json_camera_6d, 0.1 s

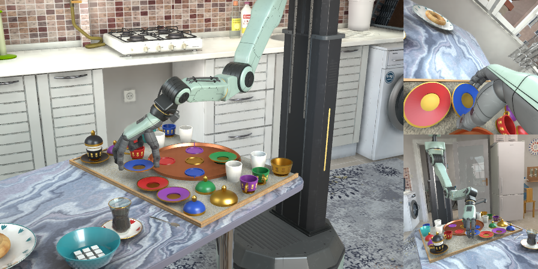R -201 91 1591, -1 94 33, -99 3 -11, 91, tips 19 1 149, 31 111 150, 8 112 150, -13 51 68. Base. Camera 671, 0 -94 -33
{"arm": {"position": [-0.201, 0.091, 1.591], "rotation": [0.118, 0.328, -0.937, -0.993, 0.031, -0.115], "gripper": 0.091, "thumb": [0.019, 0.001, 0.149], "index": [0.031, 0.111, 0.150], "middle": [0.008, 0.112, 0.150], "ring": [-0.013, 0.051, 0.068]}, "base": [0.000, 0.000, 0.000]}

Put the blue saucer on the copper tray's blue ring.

{"arm": {"position": [-0.163, 0.088, 1.597], "rotation": [0.136, 0.327, -0.935, -0.991, 0.037, -0.131], "gripper": 0.076, "thumb": [0.019, 0.010, 0.150], "index": [0.031, 0.106, 0.151], "middle": [0.008, 0.107, 0.150], "ring": [-0.013, 0.051, 0.068]}, "base": [0.000, 0.000, 0.000]}
